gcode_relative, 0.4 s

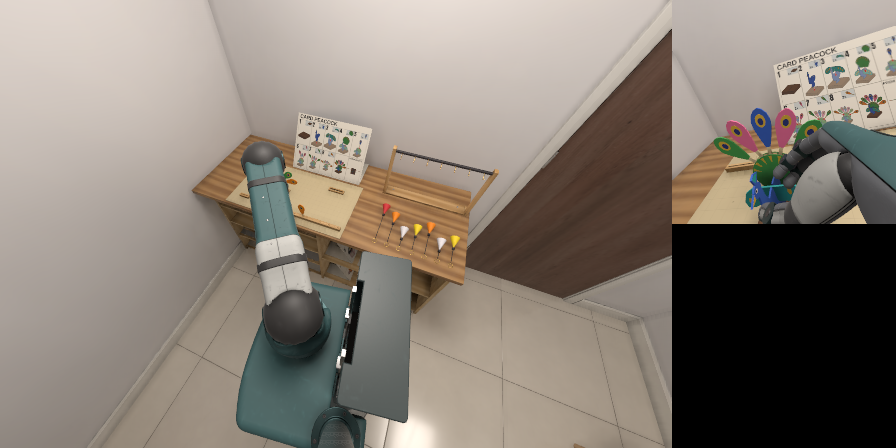R 417 -585 937, 80 -30 -51, -35 -94 1, 28, tips 15 25 124, 21 69 125, 4 69 126. Base. Head -78 54. Camera -41 101 1718, 12 -57 -81, -98 -21 0

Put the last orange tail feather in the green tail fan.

G91 G1 X0.0 Y0.0 Z0.0 A0.0 B0.0 C0.0 S28.5
M100 (base) -64.1 -1.0 1.9
